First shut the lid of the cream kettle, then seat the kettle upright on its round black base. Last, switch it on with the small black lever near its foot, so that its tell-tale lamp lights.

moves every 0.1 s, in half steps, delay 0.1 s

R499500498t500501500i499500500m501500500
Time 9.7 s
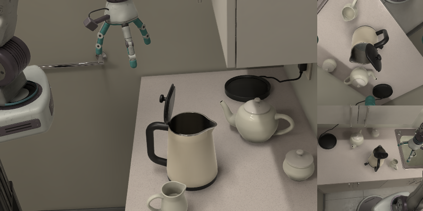C533 R472608473500600500472500596119t500431623i559534623m441534623e416546486

R499500502499504498500t500505500i496498500m504498500
R499500511499508496500
R497500521498514494500t500504500i496498500m504498500
R494500531499522490500t500503500i497498500m503498500
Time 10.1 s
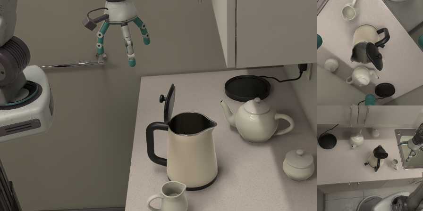C533 R471608476502600500478501597114t500436623i555532624m445532624e415546487

R492500539501528487500t500503500i496498500m504498500
R491500544502530485500t500503500i497498500m503498500
R491500546504530484500t500503500i497498500m503498500
R492500548504532484500t500503500i497498500m503498500
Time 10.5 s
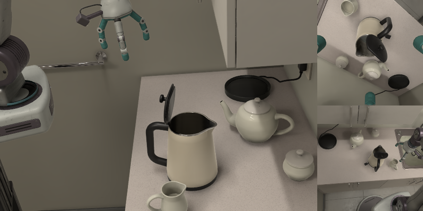C533 R470608484512599499498501600104t500441623i551529624m449529624e407543490

R492500548507532486500t500503500i497498500m503498500
R492500548509530485500t500503500i497498500m503498500
R492500550510530485500t500503500i497498500m503498500
R492500550513530486500t500503500i497498500m503498500
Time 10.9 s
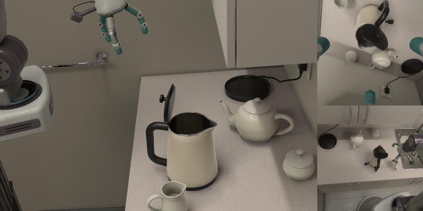C533 R469608493522598500518496598097t500444624i548528624m452528624e401542491

R494500547513528488500t500497500i497498500m503498500
R493500545513526488500i497498500m503498500
R496500538514520490500i497498500m503498500
R495500528511514493500i496498500m504498500
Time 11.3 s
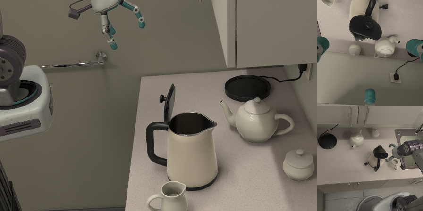C533 R467608503532595504537483591093t500442624i544525623m456525623e394542492

R498500517507508496500
Ri496498500m504498500
Ri496498500m504498500
R502500499500500500500i496498500m504498500
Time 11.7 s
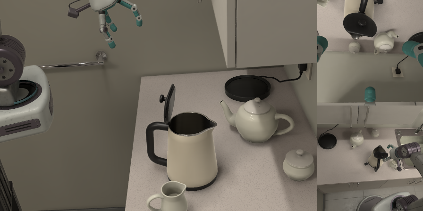C533 R467608505534594506540480589085t500442624i539522623m461522623e393542492

Ri496498500m504498500
Ri496498500m504498500
R501506498i496498500m504498500
R501516498i496498500m504498500e500516500
R501528498i496498500m504498500e498530501
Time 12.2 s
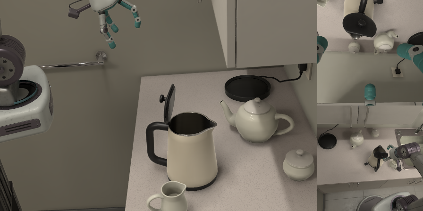C533 R467609505534594506540480589079t500441623i535520623m465520623e393542492

R501538498i496497500m504497500e498542501
R501548498i495497500m505497500e500544500
R501558498i495497500e502546501
R501552498i495497500m505497500e502544499
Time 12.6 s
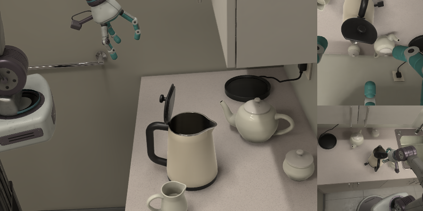C533 R467619505534594506540480589071t500441623i529517624m470517624e394552492

R501546498i495497500m505497500e500542500
R501538498i495497500m505497500e498542501
R501540498i495497500m505497500e500544500
R501542498i495497500m505497500e500544500
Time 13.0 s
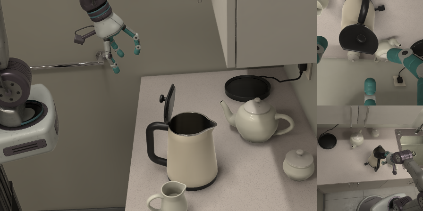C533 R467628505534594506540480589062t500441623i524514624m476514624e394560492

R501546498i495497500m505497500e500544500
R501546498i495497500m505497500e500544500
R501546498i495497500m505497500e500544500
R499544498i495497500m505497500e500544500
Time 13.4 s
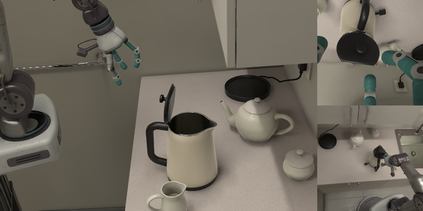C533 R467637505534594506540480589055t500441623i519511624m481511624e394567492

R499540498i495497500m505497500e498544501
R501540498i495497500m505497500e500544500
R501544498i495497500m505497500e500544500
R501544498i494497500m505497500e500544500
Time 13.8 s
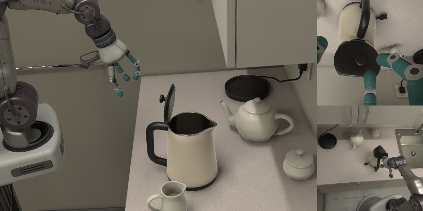C533 R467645505534594506540480589046t500441623i513508624m487508624e394576492

R501542498i494497499m506497499e500544500
R501534498i494497499m506497499e498544501
R501526498i495497500m505497500e498538499
Ri495497500m504497500
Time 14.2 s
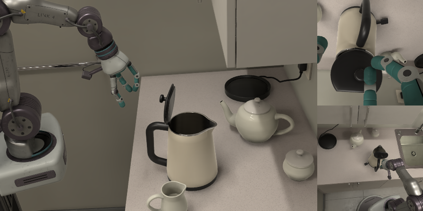C533 R467654505534594506540480589036t500441623i506504623m493504623e393587492

R501504498t500503500
Rt500518499i489494492m511494492
Rt500512500i497498499m504498499
Rt500509500
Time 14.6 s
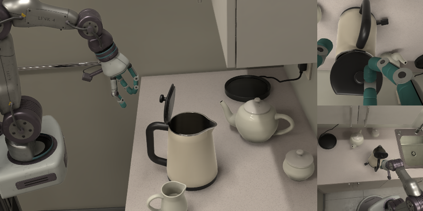C533 R467654505534594506540480589026t500451623i504502623m495503623e393588492

Rt500505500i498499500
hold
Rt500504500
Rt500505500
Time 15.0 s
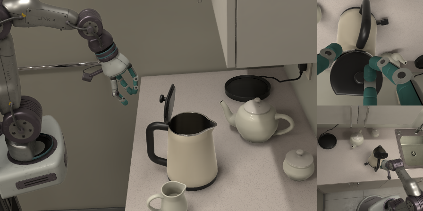C533 R467654505534594506540480589022t500459623i505503625m495503625e393588492

Rt500505500
Rt500505500
R505502497t500505500
R519508495501502498500t500505500
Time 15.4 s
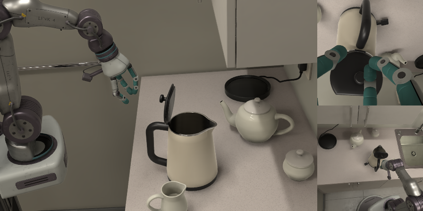C533 R467654505534594506540480589018t500465623i505503625m495503625e394588492

R538516494501504496500t500505500
R558524493502506493500t500506500
R570528490502506491500t500506500m503499499
R575524486502506491500t500506500
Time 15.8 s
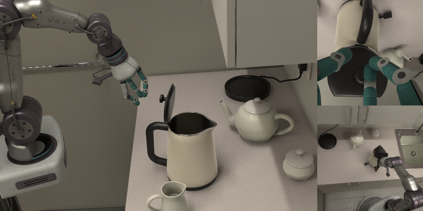C533 R477659504538592505542478588014t500472623i505503625m495503625e403589493

R573514485500506494500t500506500
R568504484500506494500t500506499m503498498
R563500481500506494500t500506499
R561506482500506494500t500506500
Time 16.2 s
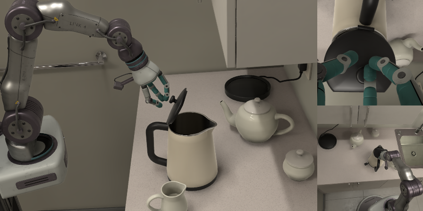C533 R490660502541591504545476586009t500478623i505503625m495503625e412591494

R561516482501506496500
R557526483501506496500t500504500
R552532484500506494500t500505500
R542534485t500505500
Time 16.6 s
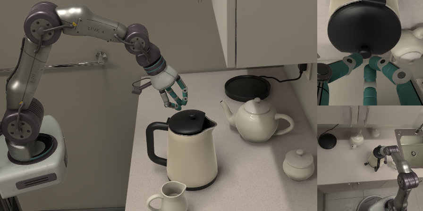C533 R502664499544590503547474584005t500484623i505503625m495503625e422595494

R530530488501502496500t500505500
R519526493501502496500t500505500
R509522496t500505500
R505524497t500507497i490494494m511494494
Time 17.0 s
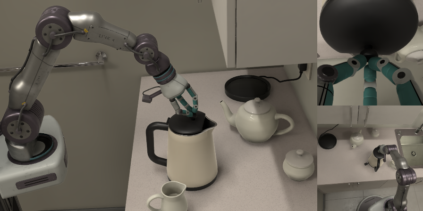C533 R508670497547588502548472583002t500488624i504502624m494503625e429598493

R506524498
R506524500
hold
R507520502
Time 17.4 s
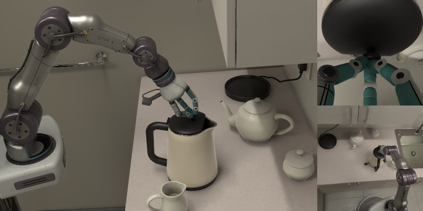C533 R508670497547588502548472583000t500491622i501501622m494504625e430598493

hold
R503516503t500503498i495497497m511494493
R495502503t500499499i501501499m505497495
R478490504t500494501i510506502m495503498
R449482503499498498500t500491501i515509502m490506498
R422478502501498496500
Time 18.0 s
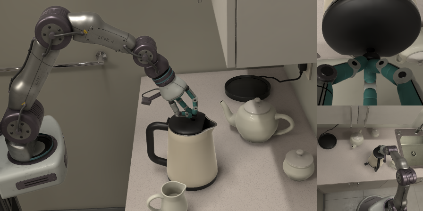C533 R506669497547588502548472583006t500487622i506503622m492505623e424596493

R401486501501498496500m493504500
R391494502501498496500
R388500501501496496500i502501500
R391502502501496496500
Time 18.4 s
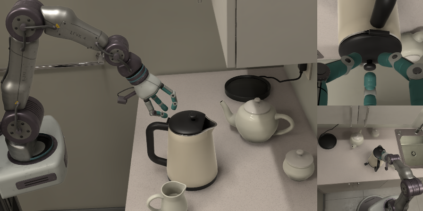C533 R488667498550587503546470584023t500481623i516509623m484509623e410590493

R397502500501496496500
R407500500501496498500
R428500501499496498500
R452502500
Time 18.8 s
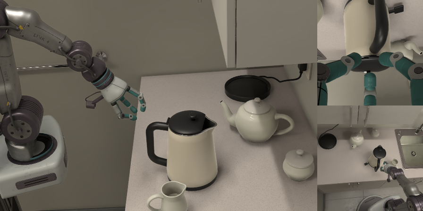C533 R467667498554584505542468585024t500481623i516509623m483510623e389588491

R479502499
R496500499501500502500
hold
hold
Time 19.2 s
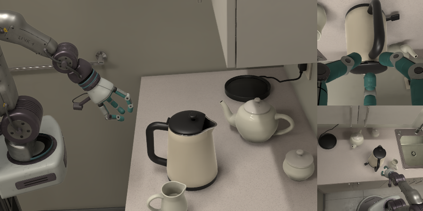C533 R460667499554584505541468585024t500481623i516510623m483510623e382588490

hold
hold
R503502497
hold
R503500497
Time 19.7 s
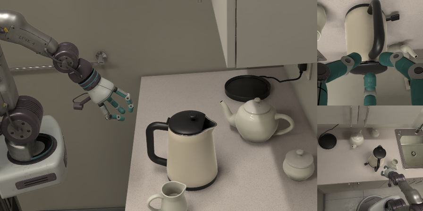C533 R461667499554584505541468585024t500481623i516510623m483510623e383588491

hold
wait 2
R501504498
R501514498e500514500
R501526498e498528501
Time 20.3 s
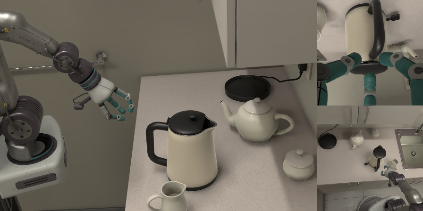C533 R461668498554584505541468585024t500481623i516510623m483510623e383588491

R502538499e498540501
R504546499e502542501
R503556497e509544502
R501552498e504544501
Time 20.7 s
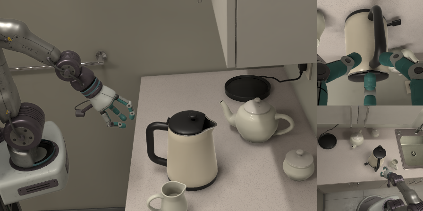C533 R461676499554584505541468585024t500481623i516510623m483510623e384598491

R501546498e500544500
R501542498e498544501
R501544498e500544500
R501544498e500544500
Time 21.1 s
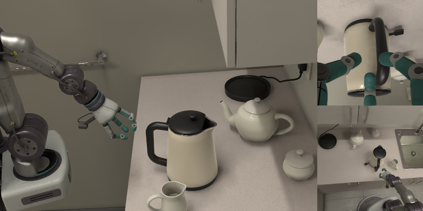C533 R461686498554584505541468585024t500481623i516510623m483510623e384607491

R502544499e500544500
R502544499e500544500
R501544498e500544500
R501544498e500544500
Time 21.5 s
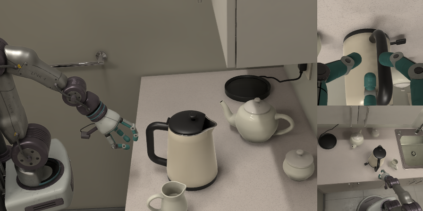C533 R461694499554584505541468585024t500481623i516510623m483510623e384613491

R501542498e498544501
R501542498e498544501
R501542498e500544500
R502544499e500544500
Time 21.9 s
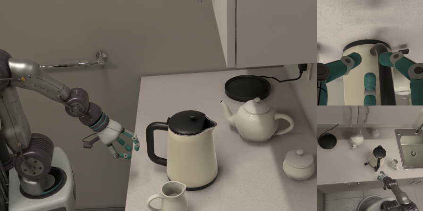C533 R461704498554584505541468585024t500481623i516510623m483510623e384625491

R502542499e498544501
R501534498e492544500
R501522498e491534498
hold
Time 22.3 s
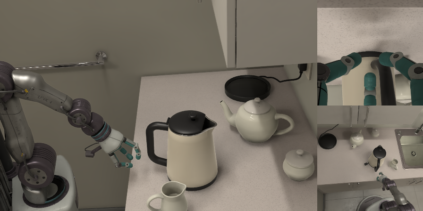C533 R461711498554584505541468585024t500481623i516510623m483510623e383632491

hold
hold
hold
hold
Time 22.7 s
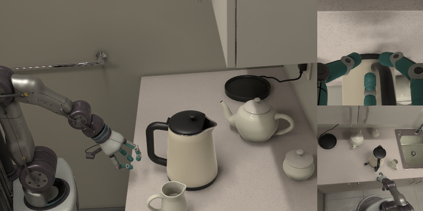C533 R461712498554584505541468585024t500481623i516510623m483510623e383634491

Rt500498500i511506500m489506500
Ri518510503m482510503
Ri518510503m482510503
Ri518510501m482510501
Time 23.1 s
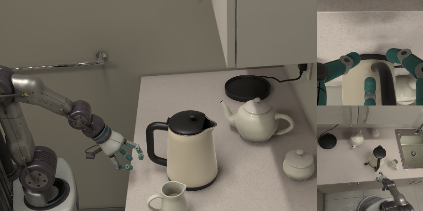C533 R461713498554584505541468585043t500480623i528516625m472516625e383634491

Ri515509499m482511499
Ri513508497m482511497
Rm485509497
Ri505503498m488507497
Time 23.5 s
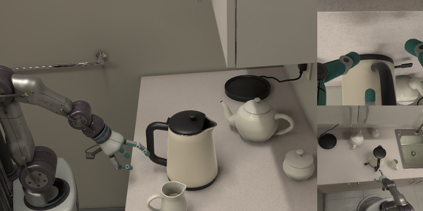C533 R461713498554584505541468585075t500479623i546527624m449529624e383634491

Rm492505498
Rm493504499
Rm494503499
Rm494503498
R504500499
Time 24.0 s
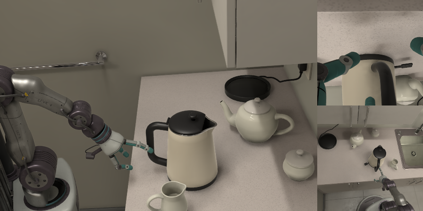C533 R461713498554584505541468585085t500480623i549528623m438536622e383634491

R510494499500500494500
R521488501501500487500
R536490505502498483500
R548496510502498483500
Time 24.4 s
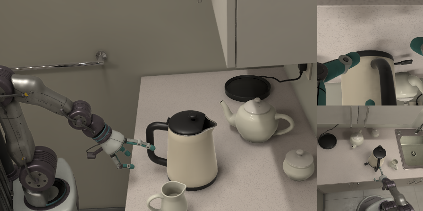C533 R463711499557582506540466585087t500480623i549528623m436537620e383634491

R552502517504496482500
R547504523504494482500
R535502530502490483500
R527502538502488485500
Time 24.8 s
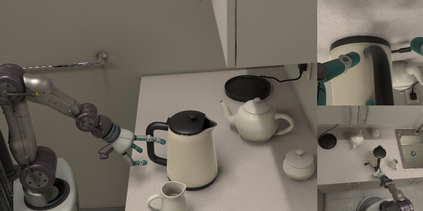C533 R473711503567573509532460586087t500480623i549528623m435537620e392633492

R526502543503486487500
R530502542503488487500
R532502535502490485500m499501500
R535504530504492482500
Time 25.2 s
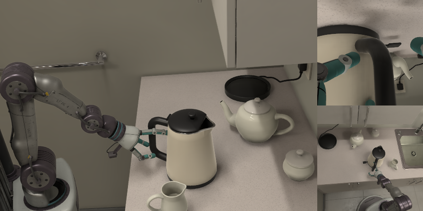C533 R479711511574566517520455587087t500480623i549528623m436537620e399633493

R538504527504494482500
R540502527504494484500
R542502524503496487500m501500500
R538502519502496491500m502499500
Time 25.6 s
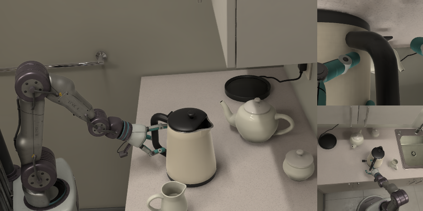C533 R485711517580557521512451587088t500480623i549528623m434538620e405635495

R523500510501498496500m502499500
R509500504m502499500
hold
Rt500501500m499501500
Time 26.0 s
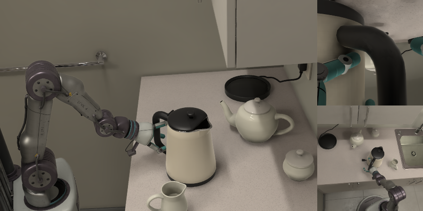C533 R490711520582553523508450586086t500480623i549528623m437536621e411636497

Ri492495500m495503497
Ri482490501m486508490
R501500496t500499500i482490500m484509488
Rt500499501i485491500
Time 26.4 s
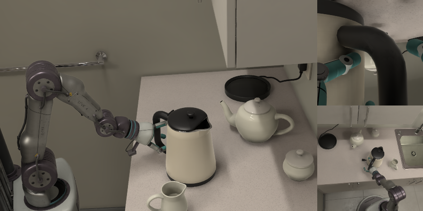C533 R491711520581553523508450586083t500481623i538522624m429541616e411636497

Rt500498501i490494500
Rm499501499
Rt500498500
Rm502499502
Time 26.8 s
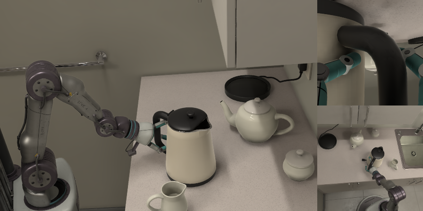C533 R490711520581553523508450586081t500481623i526515624m420546609e410636497

Rm503498502
Rt500498500
Rm503498502
Rt500499500
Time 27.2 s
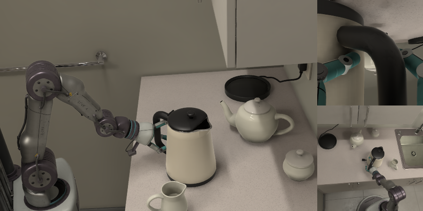C533 R490711520581553523508450586078t500479622i525514624m424544612e410636497

Rm500500499
Rt500501501m497502498
Rm495503496
Rt500501501m495503496
R501498496t500500501m495503495
Rt500499500m497502497
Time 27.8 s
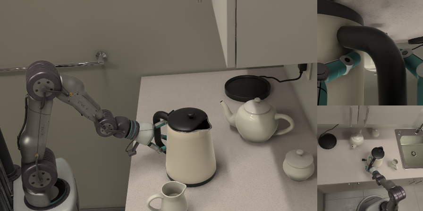C533 R491711520581553523508450586081t500480623i525514624m420546608e410636497

Rm499501499
Rt500497499m502499501
Rm505497504
R499498496499500498500m505497504
R499492496497498495500m504498503
